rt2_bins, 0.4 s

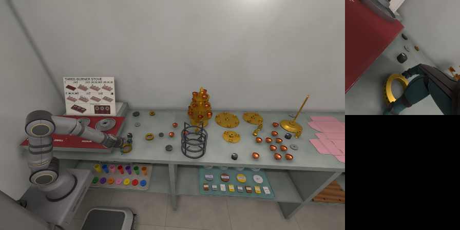R 359 -250 877, 3 0 -100, 97 -25 3, 81, tips 13 -10 103, 18 86 105, 4 90 105. Base. Camera -296 -655 1678, 78 9 -61, 9 -100 -4

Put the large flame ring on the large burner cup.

0 128 128 128 128 128 128 14 128 131 129 128 123 129 128 124 128 128 128 128
